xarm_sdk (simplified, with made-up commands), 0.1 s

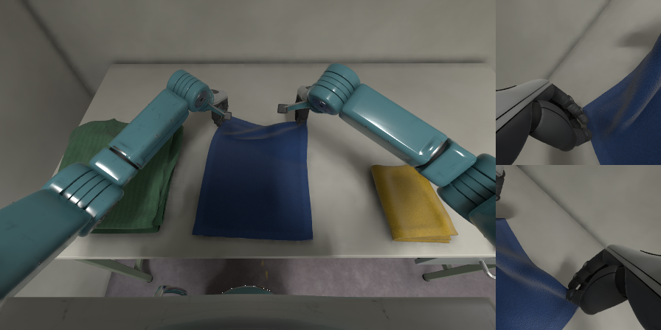R 578 -144 909, 3 0 -100, 100 -6 3, 0, tips 17 41 123, 21 56 125, 3 56 124. L 626 84 856, 2 0 -100, -97 26 -2, 8, tips 15 -35 124, 21 -58 125, 4 -58 125. Base. Head 0 57. Camera 129 0 1375, 54 0 -84, 0 -100 0
right.set_servo_cartesian([577.7, -143.7, 909.4, 178.0, -0.2, 86.8])
right.set_gripper_position(0)
right.move_thumb(16.7, 41.1, 122.6)
right.move_index(20.8, 56.4, 124.8)
right.move_middle(3.0, 55.7, 124.3)
left.set_servo_cartesian([625.9, 84.2, 856.3, -179.0, 0.2, -105.1])
left.set_gripper_position(69)
left.move_thumb(15.0, -35.5, 124.2)
left.move_index(21.2, -58.1, 125.3)
left.move_middle(4.0, -58.3, 125.0)
base.move(0.0, 0.0, 0.0)
head.move(0.0, 57.2)

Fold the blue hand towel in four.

right.move_thumb(19.0, 67.4, 109.4)
right.move_index(19.7, 36.7, 115.6)
right.move_middle(4.1, 46.9, 120.1)
left.set_servo_cartesian([639.8, 75.9, 853.3, -178.9, 0.2, -109.4])
left.set_gripper_position(127)
left.move_thumb(15.0, -30.8, 124.2)
left.move_index(21.2, -62.9, 125.2)
left.move_middle(4.0, -63.1, 125.0)
base.move(0.0, -0.1, 0.0)
